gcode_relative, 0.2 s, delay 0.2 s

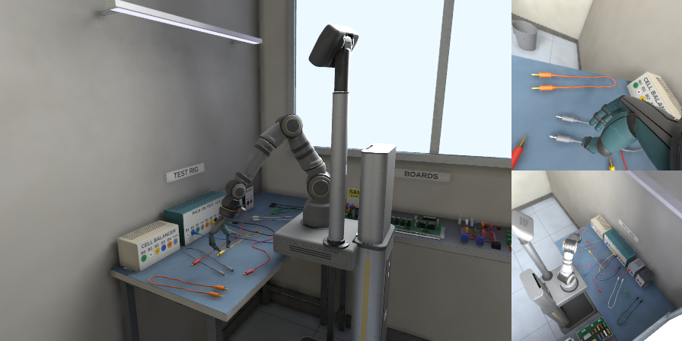R 312 315 88, -23 -9 -97, 68 70 -23, 20, tips 13 23 104, 18 55 106, 3 56 105. Base. Camera -375 1207 625, 50 -83 -22, -86 -51 -2

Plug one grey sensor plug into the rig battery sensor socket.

G91 G1 X1.9 Y-3.5 Z-8.0 A3.5 B-2.2 C7.2 S20.3
